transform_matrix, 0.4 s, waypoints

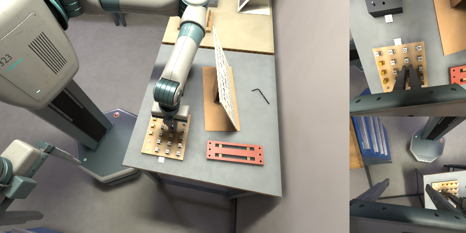R 393 -262 1074, 0 0 -100, 0 100 0, 128. L 523 91 833, 0 0 -100, 97 26 0, 11. Base. Camera 701 -162 1540, -24 38 -89, 89 44 -5
right matrix: -1.000 0.000 -0.002 0.393 0.000 1.000 0.000 -0.262 0.002 0.000 -1.000 1.074; gripper: 0.128
left matrix: -0.260 0.966 -0.004 0.523 0.966 0.260 -0.003 0.091 -0.002 -0.005 -1.000 0.833; gripper: 0.011
base: 0.000 0.000 0.000

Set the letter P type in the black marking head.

left matrix: -0.260 0.966 -0.001 0.523 0.966 0.260 -0.005 0.091 -0.005 -0.002 -1.000 0.840; gripper: 0.007
